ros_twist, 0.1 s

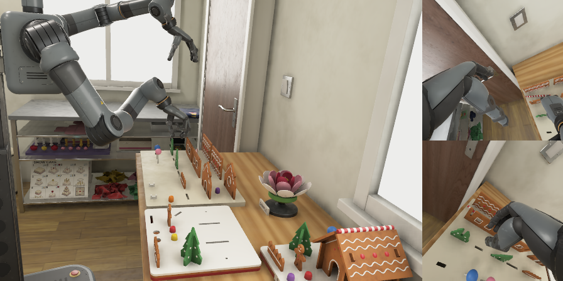R 557 -62 122, 1 0 -100, 96 -29 1, 20, tips 16 28 123, 25 65 124, 6 65 124, -13 40 67. L 606 36 428, 0 0 -100, -100 0 0, 96, tips 17 13 122, 29 -106 123, 6 -107 125, -18 -107 121. Base. Camera 28 -1312 513, 46 84 -29, 88 -46 8

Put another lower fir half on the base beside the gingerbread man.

right_twist: {linear: {x: 0.008, y: 0.169, z: -0.027}, angular: {x: 0.05, y: -0.02, z: 0.09}}
right_gripper: {position: 0.020}
right_thumb: {thumb_x: 0.000, thumb_y: 0.000, thumb_z: 0.000}
right_index: {index_x: 0.000, index_y: 0.000, index_z: 0.000}
right_middle: {middle_x: 0.000, middle_y: 0.000, middle_z: 0.000}
right_ring: {ring_x: 0.000, ring_y: 0.000, ring_z: 0.000}
left_twist: {linear: {x: 0.000, y: 0.000, z: 0.000}, angular: {x: 0.00, y: 0.00, z: 0.00}}
left_gripper: {position: 0.096}
left_thumb: {thumb_x: 0.000, thumb_y: 0.000, thumb_z: 0.000}
left_index: {index_x: 0.000, index_y: 0.000, index_z: 0.000}
left_middle: {middle_x: 0.000, middle_y: 0.000, middle_z: 0.000}
left_ring: {ring_x: 0.000, ring_y: 0.000, ring_z: 0.000}
cmd_vel: {linear: {x: 0.000, y: 0.000}, angular: {z: 0.00}}
